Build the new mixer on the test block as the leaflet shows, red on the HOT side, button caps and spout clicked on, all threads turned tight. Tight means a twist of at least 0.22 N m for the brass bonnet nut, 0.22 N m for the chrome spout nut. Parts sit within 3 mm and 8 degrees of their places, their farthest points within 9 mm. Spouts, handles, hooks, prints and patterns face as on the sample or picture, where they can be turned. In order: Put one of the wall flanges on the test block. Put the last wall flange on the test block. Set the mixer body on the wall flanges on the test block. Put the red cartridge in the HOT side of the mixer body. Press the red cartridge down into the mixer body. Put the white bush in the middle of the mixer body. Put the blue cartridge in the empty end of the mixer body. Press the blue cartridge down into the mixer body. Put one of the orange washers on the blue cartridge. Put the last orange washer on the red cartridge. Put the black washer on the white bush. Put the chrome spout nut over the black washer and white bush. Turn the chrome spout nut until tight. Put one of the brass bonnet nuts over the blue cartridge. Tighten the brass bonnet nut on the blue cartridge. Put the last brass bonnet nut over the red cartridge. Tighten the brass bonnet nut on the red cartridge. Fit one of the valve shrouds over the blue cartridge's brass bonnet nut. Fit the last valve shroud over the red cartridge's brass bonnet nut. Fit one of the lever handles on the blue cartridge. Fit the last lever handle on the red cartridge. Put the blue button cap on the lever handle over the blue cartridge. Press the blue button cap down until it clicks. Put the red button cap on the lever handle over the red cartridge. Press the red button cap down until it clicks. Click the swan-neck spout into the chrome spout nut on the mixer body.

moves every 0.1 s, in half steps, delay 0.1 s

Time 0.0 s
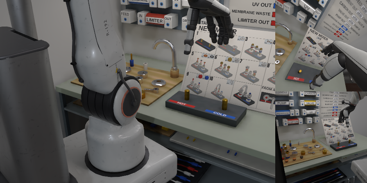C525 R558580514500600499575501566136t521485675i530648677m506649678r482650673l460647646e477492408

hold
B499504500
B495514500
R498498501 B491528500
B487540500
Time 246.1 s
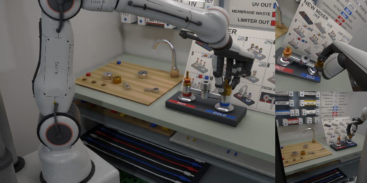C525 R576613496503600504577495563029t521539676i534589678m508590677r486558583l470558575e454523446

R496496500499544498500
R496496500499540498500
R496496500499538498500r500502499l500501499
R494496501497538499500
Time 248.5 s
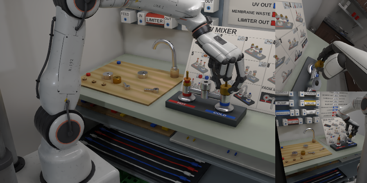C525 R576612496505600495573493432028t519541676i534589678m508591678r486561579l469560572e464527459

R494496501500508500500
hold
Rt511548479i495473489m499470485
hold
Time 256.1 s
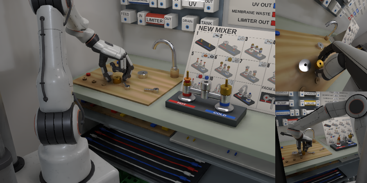C525 R476634577506600500599494511049t521531677i533602678m509602678r486557594l469555585e442528474

hold
Rt500505500i500493500m500494500
hold
Rt500505500i500493500m500494500
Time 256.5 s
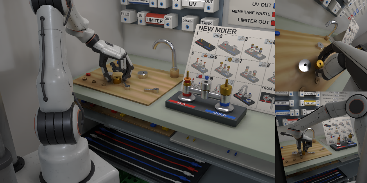C525 R476634577506600500599494511041t521535677i533597679m509597678r486557594l469555585e442528474

Rt500504500i500493500m500494500
Rt500504500i500493500m500494500
Rt499500500i500498500m500494500
Rt500502499i500497499m500499499
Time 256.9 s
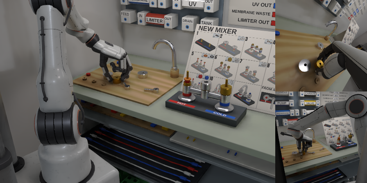C525 R476634577506600500599494511034t521536677i534592679m509591679r486557594l469555585e442528474

Rt501514497i499492498m500495498r500501498l501500498
Rt502525493i498487496m499491495r500500496l501501496
Rt503529492i498486495m499488495r500500496
Rt503528492i498484495m499487495r500500496l501501496
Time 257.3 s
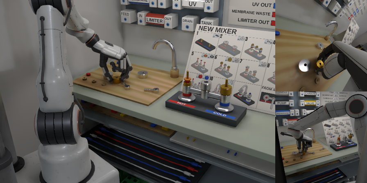C525 R476634577506600500599494511030t521539676i534590678m508590677r486557590l470556581e442528474

Rt503528492r500500496l501501497
Rt503529491r500500496l501501497
Rr499501496l500501497
Rt502530491r499501496l500501497
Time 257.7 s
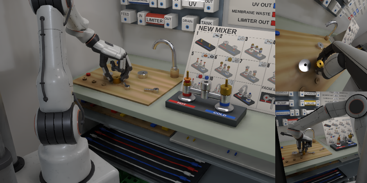C525 R476634577506600500599494511030t522539676i535590678m508590677r486557585l470558577e442528474

R501492497t502531491i497484495m500487495r499501496l500501497
R501482497r500501496l500501497
R501462497
R501438497
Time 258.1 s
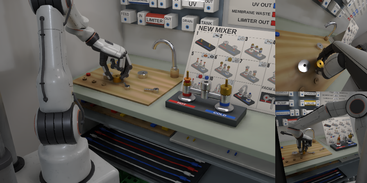C525 R476630577506600500599494512030t522539676i535590678m508590678r486558581l469559573e442527472

R504416496500498500500r500502499l500500499
R507404492500496500500
R513396487500494500500
R520396481500492500500i497483495r499502499
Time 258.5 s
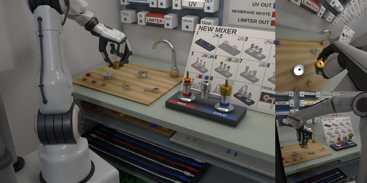C525 R477610575506600500599494514030t522539676i535590678m508590678r486560580l469559573e443525464

R531404473500486500500
R543414465500480500500
R556430452500476500500
R567456442500470500500
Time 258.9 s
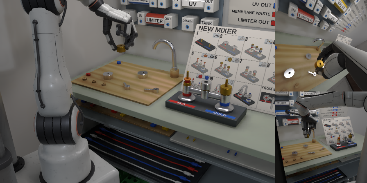C525 R486592568505600501596495528029t522539676i535590678m509590678r485561579l469559572e444523450

R575478436500466500500
R577492435500466500500
R577498435500466500500
R577500435502466499500
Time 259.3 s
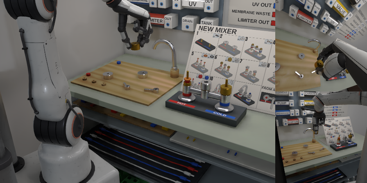C525 R503589554503600501585497553029t522539676i535590678m509590678r485561579l469559572e440523435

R577498435502468499500
R572500439500470500500
R570500443500470500500
R566500445500470500500
